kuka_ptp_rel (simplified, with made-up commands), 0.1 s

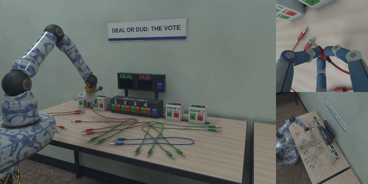R joints -10 46 -20 109 -82 -43 -134, 609 68 82, 45 47 -76, -52 -54 -65, 9, tips 0 -11 144, 12 5 144, -12 5 144. Torso joints 505. Base. Camera -569 -875 489, 88 43 -21, 44 -90 -2

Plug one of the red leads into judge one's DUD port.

PTP_REL {A1 -4.03, A2 0.06, A3 -0.77, A4 1.03, A5 12.29, A6 5.15, A7 -0.76}
GRIP(0.0)
SET_index({index_x -1.0, index_y -0.6, index_z 0.0})
